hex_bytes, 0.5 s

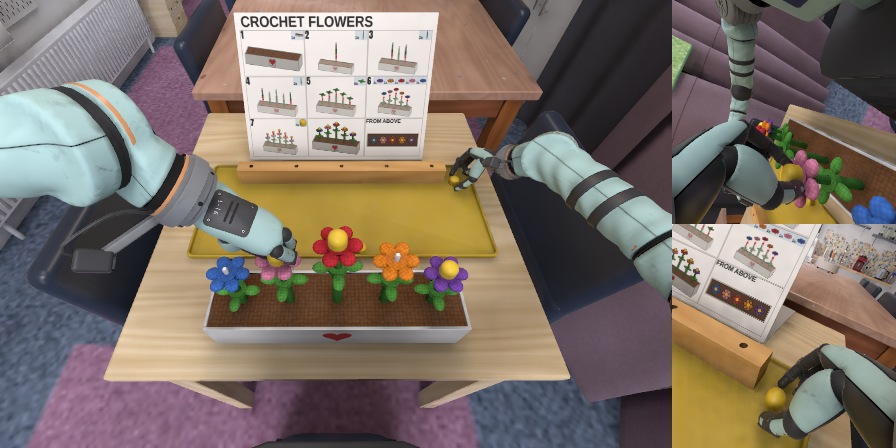R 271 506 487, -42 91 -1, -1 0 100, 19, tips 13 17 104, 13 61 105, 6 36 62. L -72 315 180, 11 97 23, -96 4 26, 8, tips 12 -25 104, 13 -54 105, 6 -38 55. Base. Head 0 40. Camera 1254, 0 81 58, 100 0 0

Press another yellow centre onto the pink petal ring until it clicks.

7FC7FF804800800800C158008008008008008008008008007E77FC7C3800800800FFF800800800800800800800800800800800800800800
